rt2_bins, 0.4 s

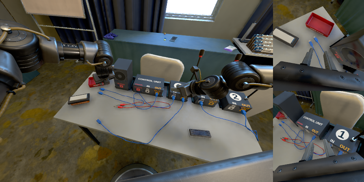R 501 -300 176, 68 25 -68, 35 -94 0, 33. L 651 115 146, 48 20 -86, 36 -93 -2, 36. Base. Head -9 48. Camera 128 -13 611, 66 -11 -74, -16 -99 0

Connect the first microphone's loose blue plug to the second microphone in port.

0 139 198 112 126 133 142 179 144 133 117 137 104 171 172 128 128 128 128 128
